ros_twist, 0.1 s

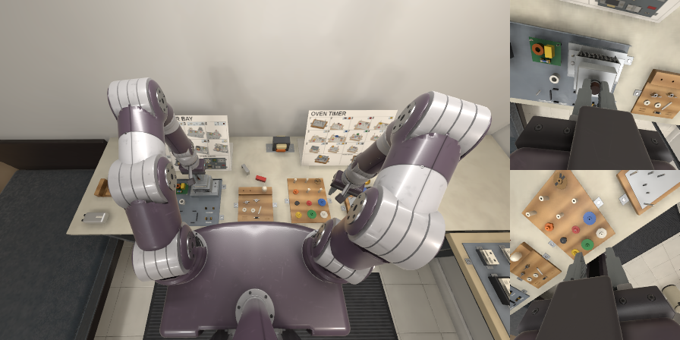R 310 -327 209, 1 0 -100, -47 -88 0, 35. L 417 247 149, 0 1 -100, -1 -100 -1, 15. Base. Camera 32 -1 907, 48 0 -87, -1 -100 0

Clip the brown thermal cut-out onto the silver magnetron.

right_twist: {linear: {x: 0.000, y: 0.000, z: 0.000}, angular: {x: 0.00, y: 0.00, z: 0.00}}
right_gripper: {position: 0.035}
left_twist: {linear: {x: -0.002, y: 0.000, z: -0.009}, angular: {x: 0.00, y: 0.00, z: 0.00}}
left_gripper: {position: 0.000}
cmd_vel: {linear: {x: 0.000, y: 0.000}, angular: {z: 0.00}}
